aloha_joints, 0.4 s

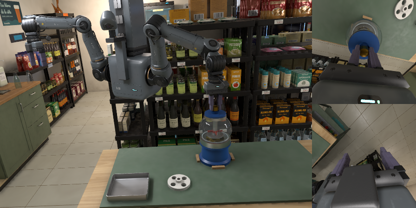R joints 167 -2 145 81 84 81 -130, 429 -345 509, 0 0 -100, 0 -100 0, 94. L joints 150 7 95 113 46 47 -13, 211 621 293, 0 0 -100, 57 -82 0, 27. Torso joints 755. Base. Camera 1256 967 716, -79 -51 -34, -52 85 -7
[2.619, 0.126, 1.653, 1.968, 0.811, 0.824, -0.219, 0.29, 2.916, -0.037, 2.537, 1.420, 1.470, 1.412, -2.261, 1.00, 0.755, 0.000, 0.000, 0.000]

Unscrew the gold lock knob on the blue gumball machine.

[2.709, 0.120, 1.727, 1.985, 0.645, 0.850, 0.612, 0.18, 2.918, -0.033, 2.542, 1.418, 1.469, 1.417, -2.257, 1.00, 0.755, 0.000, 0.000, 0.000]
